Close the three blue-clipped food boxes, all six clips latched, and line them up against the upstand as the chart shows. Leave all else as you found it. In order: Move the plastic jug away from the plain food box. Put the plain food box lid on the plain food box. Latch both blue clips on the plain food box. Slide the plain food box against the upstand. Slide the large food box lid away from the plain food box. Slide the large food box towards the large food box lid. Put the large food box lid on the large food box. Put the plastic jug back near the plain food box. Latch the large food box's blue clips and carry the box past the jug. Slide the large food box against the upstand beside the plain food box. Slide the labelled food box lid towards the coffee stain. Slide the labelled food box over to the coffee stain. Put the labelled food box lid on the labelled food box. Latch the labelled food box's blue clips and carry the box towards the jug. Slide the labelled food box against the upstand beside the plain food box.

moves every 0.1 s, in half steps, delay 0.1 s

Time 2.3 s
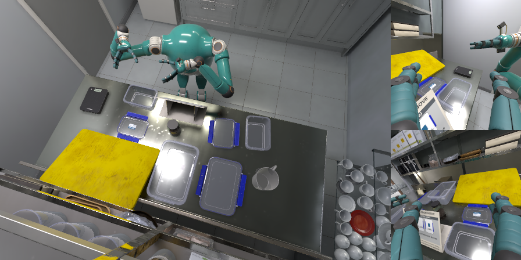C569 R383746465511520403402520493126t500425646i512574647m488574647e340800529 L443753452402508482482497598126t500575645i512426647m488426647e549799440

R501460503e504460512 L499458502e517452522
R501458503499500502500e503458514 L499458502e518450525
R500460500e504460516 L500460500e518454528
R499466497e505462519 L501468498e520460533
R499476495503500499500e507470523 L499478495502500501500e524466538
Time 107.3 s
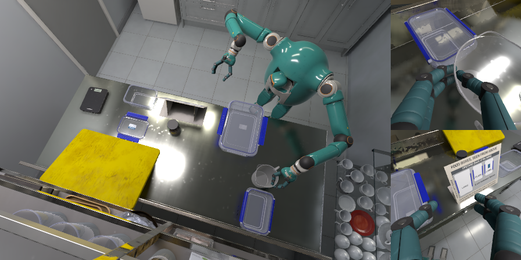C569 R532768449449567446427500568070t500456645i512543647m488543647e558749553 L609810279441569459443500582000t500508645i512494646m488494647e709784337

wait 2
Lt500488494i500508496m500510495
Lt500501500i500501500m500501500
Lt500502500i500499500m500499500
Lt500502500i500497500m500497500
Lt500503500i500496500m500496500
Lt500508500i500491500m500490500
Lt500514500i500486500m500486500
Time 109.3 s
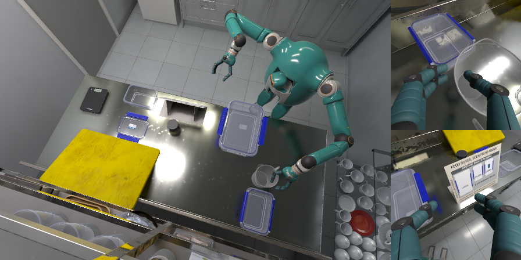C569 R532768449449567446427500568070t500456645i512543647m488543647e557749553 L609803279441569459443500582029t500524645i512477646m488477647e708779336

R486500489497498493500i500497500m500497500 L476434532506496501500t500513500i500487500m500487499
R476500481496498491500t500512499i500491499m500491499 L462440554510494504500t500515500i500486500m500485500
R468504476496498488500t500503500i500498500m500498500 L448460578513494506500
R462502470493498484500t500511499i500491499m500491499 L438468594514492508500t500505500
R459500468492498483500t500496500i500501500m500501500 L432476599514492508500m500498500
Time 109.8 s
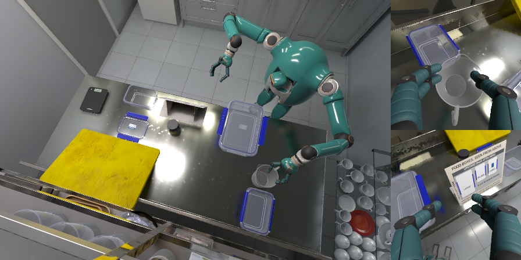C569 R526769445456569443426508567056t500464645i512537646m488537646e554753548 L599787294440570462439491579058t500538645i512464646m488463647e699775334

R459500468492498483500i500502500 L431478601515492509500
R459500468493498484500t500494501 L433478602515490509500i500499500e432502503
R459502468493498484500 L433478602515490509500e428498507
R459502468493498484500 L432478604515492509500e420500512
R456500468492498483500 L432476604515492509500e417498517
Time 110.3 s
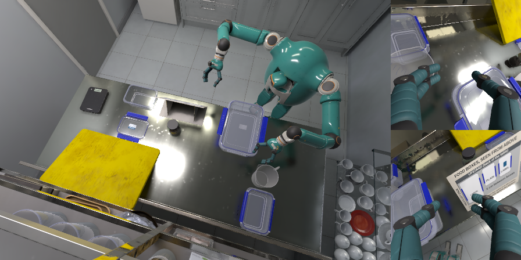C569 R515769435469572437428525564059t500461646i512537646m488537646e548759537 L580781322437570466434474570059t500539645i512462646m488462647e680776336

R456502468492498483500 L432480604516492508500e413498524
R459500468492498486500 L432476604516492508500e411496530
R459500468493498484500 L433478602515492509500e413494536
R457502467493498484500 L433480602515490509500e413496543
R459500468493498484500 L433476602515490509500e405508559
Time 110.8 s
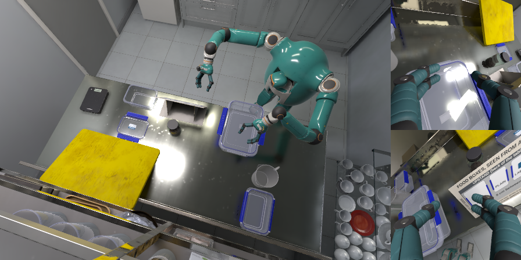C569 R504769426483571432431541560060t500461646i512538646m488537646e544762524 L562775351434570472431459560060t500539645i512462646m488462647e655775345

R459502468493498484500 L433478602515492509500e402522576
R463502473492498486500 L439480592514492508500e412530582
R470502477493498489500 L451484576512494507500e427528582
R479500485495500492500 L467488555509496505500e451520561
R488498488498500496500 L480492532504498505500e472510539
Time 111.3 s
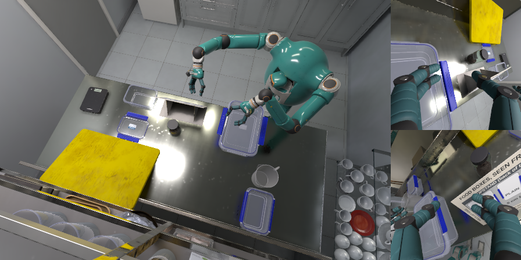C569 R494770418494568427436554555060t500461646i512538646m488537646e543762511 L545770376431569477431447548060t500539645i512462646m488462647e634781366

L492498514501498503500
hold
R499500502
hold
hold
hold
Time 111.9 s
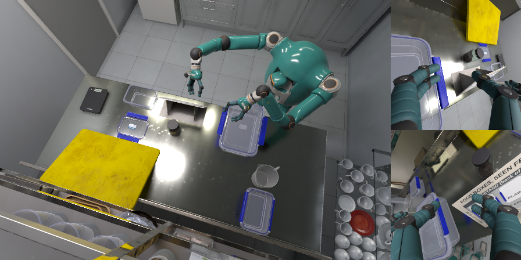C569 R493770418495568427437555555060t500461646i512538646m488537646e543762509 L544769378430568476431445547060t500539645i512462646m488462647e632782368

B498500504
B490498516
B480497533
L504496505 B471495548
B464493558
B460493564
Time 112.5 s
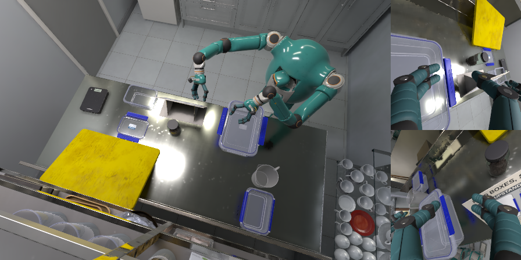C569 R506770405503568427431555548060t500461646i512538646m488537646e546762501 L561769372433568469426445539060t500539645i512462646m488462647e654781373

B460493566
B463493562
B469494552
B477496539
B487497523
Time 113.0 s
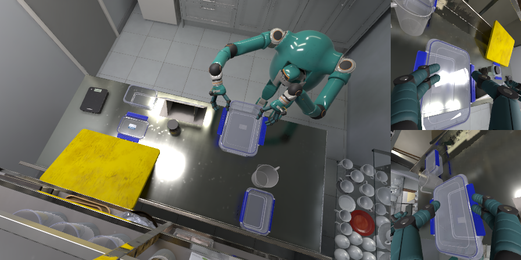C569 R537769387519568429422555531060t500461646i512538646m488537646e554762489 L598769367442568454419445521060t500539645i512462646m488462647e687782388

hold
hold
hold
hold
hold
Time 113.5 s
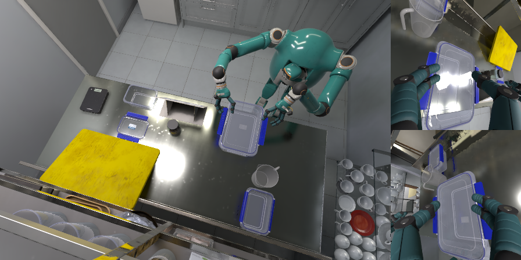C569 R540770385521568430422555529060t500461646i512538646m488537646e554762489 L601770366443568453419445519060t500539645i512462646m488462647e688782388

hold
hold
hold
hold
hold
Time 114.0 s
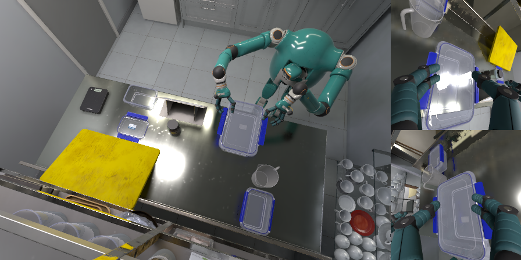C569 R540770385521568430421555529060t500461646i512538646m488537646e554762489 L601769366443568453419445519060t500539645i512462646m488462647e688782388

R500516500 L500518500
R498538499 L498540499
R499562497 L497564501e500564523
R499578497 L496580502e492590544
R500586500 L496588502e492596556
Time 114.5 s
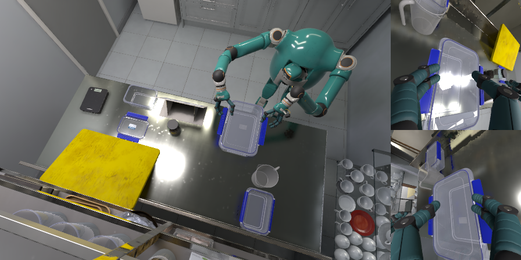C569 R540782385521568430421555529060t500461646i512538646m488537646e553769491 L601783366444568453418445519060t500539645i512462646m488462647e688795394

R500584500 L497584501e495588562
R500578500 L499578502500500500500e497576562
R500570500 L499570502e498564557
R501558498 L500558500e499550548
R503548499 L497548501e497536543
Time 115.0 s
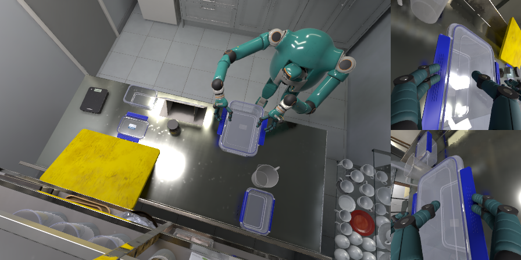C569 R540802385521568430421555529059t500461646i512538646m488537646e554779494 L601803367443568453419445519059t500539645i512462646m488462646e687814409

R509532496 L489530503e492520533
R516516496m500501501 L482516506e488508523
R516508496 L482508506e489500514
R512502496 L488502504
R507500497
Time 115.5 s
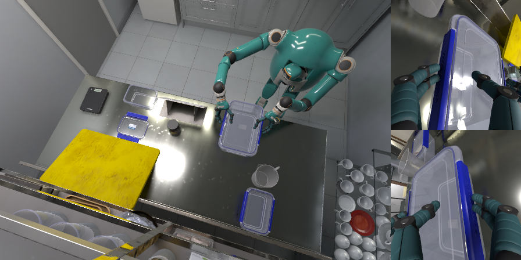C569 R543807384521568430421554529061t500461646i512538646m488540647e554782494 L598808367444568453418446519061t500539645i512462646m488459647e684816415

R504502498 Lm500503500
Rm500497500 L497500501m500504500
Rm500496499
Lm500505500
R504500498m500495499 L495500501
R507498497m500495500 L493498503m500506500
R509496496m500494500 L491496504
R511496497m500493500 L491496504m500508500
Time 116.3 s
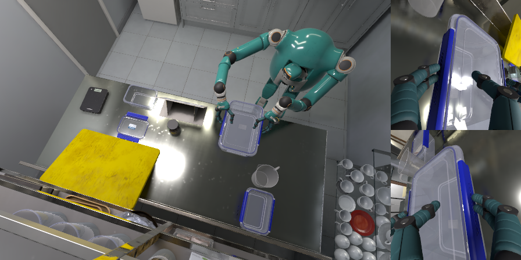C569 R543807383521568430421554529062t500461646i512538646m488542646e554782494 L597808367444568453418446519062t500539645i512462646m488458647e684815415

R513490498m500491500 L493490503m500510500
R517484499m500489500 L502484504m500512500
R538474500m500487499 L525474506m500514499
R563468501499500497500m500485499 L551468508m500516499
R588472498m500483499 L577472505m500517498
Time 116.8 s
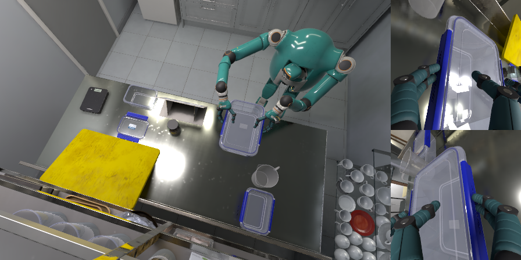C569 R549803384520568430421554530064t500461646i512538646m488545647e553780496 L601804368444568453418446519063t500539645i512462646m488455647e685816414

R604478491m500482498 L594478496m500518498e547526484
R612486482m500481498 L601486484m500519498e556526481
R615490472m500480498 L601492477m500520498e557526483
R615492469m500480498 L600496474m500520497e556524485
R616494468m500479498 L600496474m500522497e558520486
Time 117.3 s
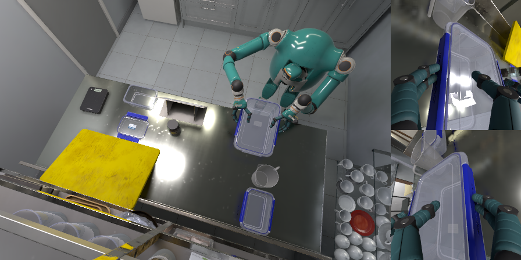C569 R575800380520569430421554530063t500461646i512538646m488544647e555781491 L628800364444568453418446519062t500539645i512462646m488456647e700823410

R618494469m500478497 L600494474501502503500m500522497e558516486
R618492469m500477497 L600494474m500523497e557514488
R617494470m500476497 L600496474e556512489
R618490469 L600494474m500525496e561508488
R619492470m500476496 L600496474m500525496e586502478
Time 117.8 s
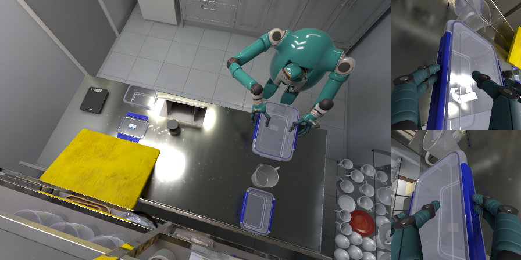C569 R604799372520569430421554530062t500461646i512538646m488542647e563781476 L657800356444568453418446519062t500539645i512462646m488457647e717827406

R618494469m500476496 L599496472m500526496e615492472
R616494463m500475496 L596496470e628482478
R615492458497500498500e577518428 L595496464m500526495e633474485
R612494451m500475495e597542426 L590500456m500527495e625468494
R607496444m500474495e610546431 L583498448502500504500e592472500
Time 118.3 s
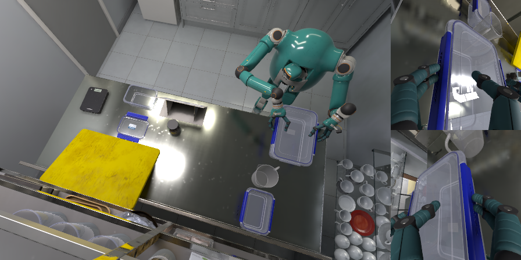C569 R632799362520569430421553530061t500461646i512538646m488541647e580785457 L686799346445568452418447519061t500539645i512462646m488459647e751822401

R600494439e614534440 L578494445m500527495
R593496444m500474495e600510448 L569496448m500528494
R572496459m500474495 L549498462
R552494473m500473495 L528498477m500529494
R532494487 L507496493
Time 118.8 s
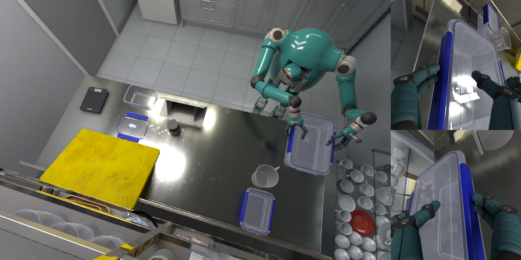C569 R652799349519569430421553530061t500461646i512538646m488540647e601787445 L706799333445569453418446519060t500539645i512462646m488460646e762818401

hold
Rm500473494
Lm500528494
R514496497m500472494 L488496500m500529494
R511498478 L484500483
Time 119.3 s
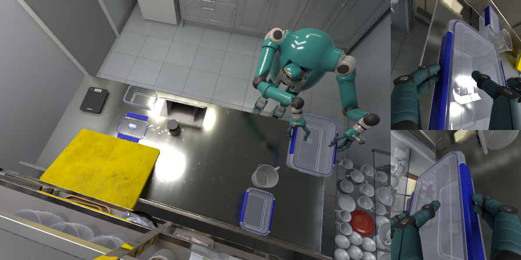C569 R653799348519569430421553530060t500461646i512538646m488539646e602787445 L707799332445569452418446518060t500539645i512462646m488461646e762817401

R507502458 L480504464
R504510432 L476512439
R503516415m500472494 L473518421
R504522432 L476526436501502503500
R510526461m500472494 L480530464
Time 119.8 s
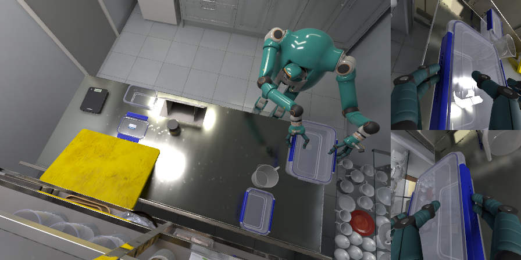C569 R650803332519569430421553531060t500461646i512538646m488539646e613780440 L704803316445569453418446519060t500539645i512462646m488462647e757813395

R511522486 L487524487
R508510498 L493514500
R503504502 L500508500
R496496502 L507502497m500522495
R490480505 L514486497m500518495
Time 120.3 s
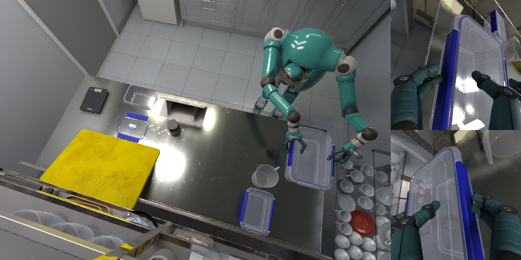C569 R647808330520569430421553530057t500461646i512538646m488533646e612782440 L706808313445569453417447519055t500539645i512462646m488471645e757814396

R484464507m500482496 L516468496m500513497
R488446509m500491497e478476501 L507448504496502500500m500506498
R493434512m500499500 L492442516490506494500m500499500
R494442522m500517504 L468456537480512483500t500509500i500491500m500480504
R496454533m500521504 L448478558472516473500t500517500i500483500m500466505
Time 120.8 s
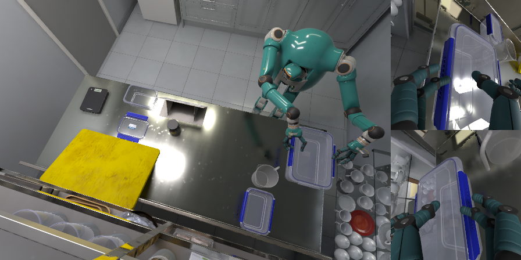C569 R644795332521568429422555529049t500461646i512538646m488516643e607778441 L706797315445568451417450525050t500539645i512462646m488481643e758810394

R498462538m500518503 L436496571465520469500t500525500i500477500m500461503
R499462539m500510501 L434504574463522468500t500527500i500474500m500463500
R500462538 L434514574463522468500t500517501i500480500m500474499
R500464535m500502500 L436520571465522469500i500488499m500485498
R499474528 L450518556475518475500t500505499
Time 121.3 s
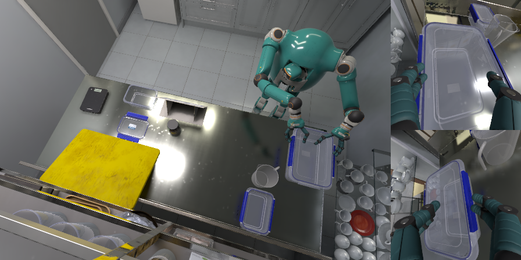C569 R644784343521568429422555529059t500461646i512538646m488537646e600778444 L689798334455564438415490551126t500572646i512428647m488429647e760815398

R500482519 L467512539483512485500
R501492510 L484506518491506492500t500502499i500499500m500499500
hold
R500500500 L500498500
hold
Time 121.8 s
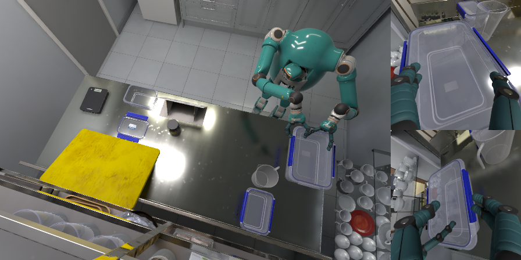C569 R644781346521568430422555529060t500461646i512538646m488537646e598778444 L683801341457561434419506558126t500575645i512426646m488426646e759816398

L500500500
L500508500
L498518499
L498528499
L497534501
L499534502
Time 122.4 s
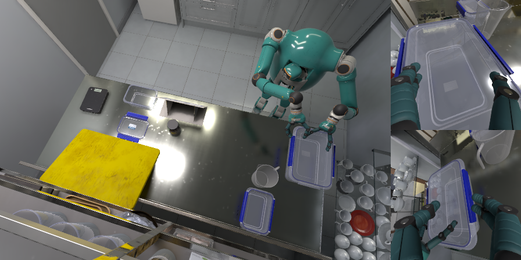C569 R644781346521568430422555529060t500461646i512538646m488537646e598778444 L682805341457562434419506558126t500575645i512426646m488426647e760818402

L499530502
L499532502
L500530500
L500528500m500502501
L501526498t500501500
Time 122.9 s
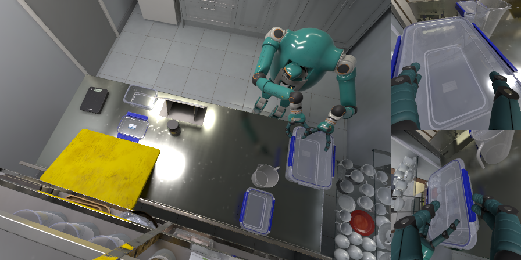C569 R644782347521568430422555530060t500461646i512538646m488537646e598778444 L682807341456559433419505558126t500574646i512426646m488424646e761820403

Lm500503501
hold
Lt500501500m500503501
hold
L498526499t500501499
L496524488m500503501
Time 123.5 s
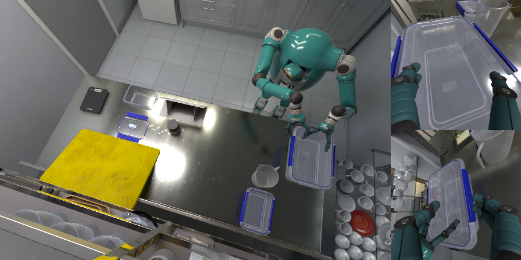C569 R644781347521568430422555529060t500461646i512538646m488537646e598778444 L682807341456559433419505558126t500575646i512426646m488425646e761820403

L492522474
L486522447t500501500m500504502
L481522423
L479524415t500499501
L478526414t500498501
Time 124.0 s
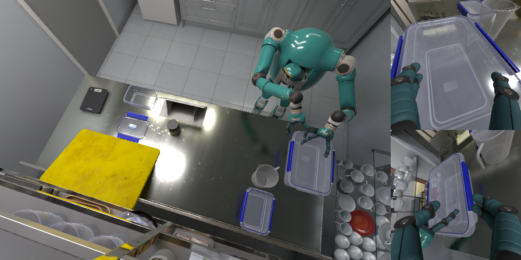C569 R644781347521568429422555529060t500461646i512538646m488537646e598778444 L678807327457560433419506558126t500578645i512426646m488427647e755816397

L479526415
L481528416504500498500t500497501m500501500
L485528432
L490528454t500496502m500500501
L497528475t500495502m500500501
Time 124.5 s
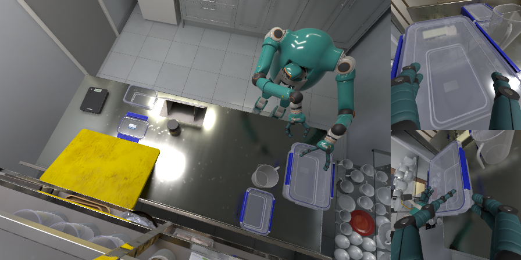C569 R644781347521568429422555529060t500461646i512538646m488537646e598778444 L674806310456560433419506558126t500577644i512426646m488427647e746811391

Lt500495502
L500528493t500495502m500500499
hold
Lt500494502m500500499
B507502500
B519505500
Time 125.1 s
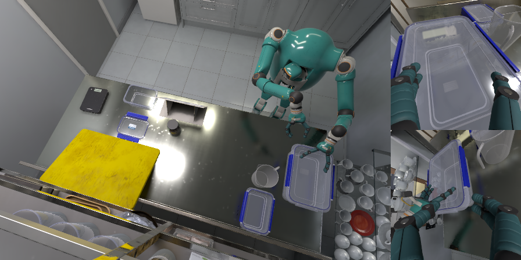C569 R644781347521568429422555529060t500461646i512538646m488537646e598778443 L674807309456560433419505559126t500577645i512426646m488426646e746811390

Lt500493503m500500501 B533508500
B545511500
B552513500
B557513500
Lm500502501 B557513500
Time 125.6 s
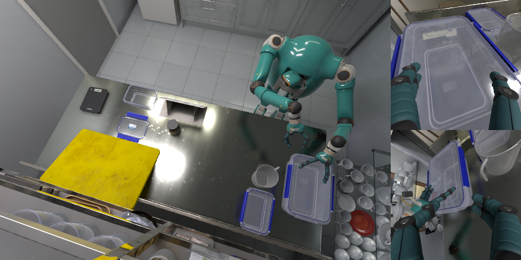C569 R637781325521568429422555529060t500461646i512538646m488538646e590778419 L667806287456560433419505558126t500575646i512426646m488425646e738811366

B553513500
Lm500503501 B544511500
B534509500
B521505500
Lm500504501 B508502500
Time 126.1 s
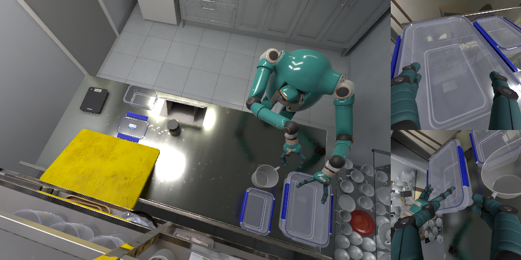C569 R629781300521568430422555529060t500461646i512538646m488538646e583778397 L659807262456560433419505558126t500575646i512426646m488425646e731811344

hold
Lm500504502
hold
Lm500505502
Lm500506502
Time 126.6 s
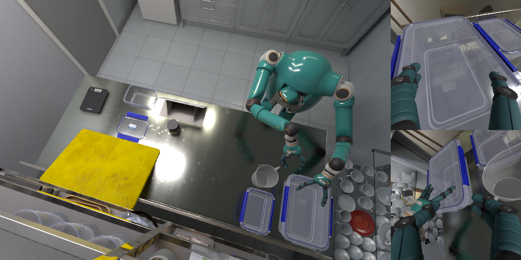C569 R629781300521568429422555529060t500461646i512538646m488538646e583778397 L658806261455559433419504558126t500574646i512426646m488424646e730811344

Lt500497501
hold
Lm500507503
hold
L499504497500500500500
L500508493t500497501m500507503
L498514487
L499518483501502498500m500507502
